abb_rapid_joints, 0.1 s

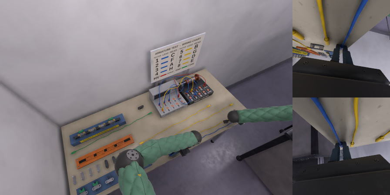R joints 47 74 -95 100 33 -84 -33, 507 -715 816, -8 -71 -70, 99 -11 0, 11. L joints 70 -3 -123 83 72 -103 1, 577 -95 816, 8 71 -70, -99 11 0, 11. Torso joints 892. Base. Camera 439 153 1867, 50 -27 -82, -53 -85 -4
T_ROB_R: MoveAbsJ [47.5,73.7,-95.0,100.1,33.4,-83.8,-33.0], vmax, fine, tool0;
T_ROB_R: g_MoveTo 10.7;
T_ROB_L: MoveAbsJ [70.4,-3.2,-122.7,82.7,71.7,-102.9,0.8], vmax, fine, tool0;
T_ROB_L: g_MoveTo 10.9;
Set_torso [892.3];
Set_base [0.0,0.0,0.0];

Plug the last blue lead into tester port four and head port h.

T_ROB_R: MoveAbsJ [50.5,75.0,-95.5,100.9,37.6,-83.0,-34.0], vmax, fine, tool0;
T_ROB_R: g_MoveTo 0.4;
T_ROB_L: MoveAbsJ [71.6,-1.8,-120.5,84.1,72.5,-102.0,1.0], vmax, fine, tool0;
T_ROB_L: g_MoveTo 0.0;
Set_base [0.1,0.0,0.0];
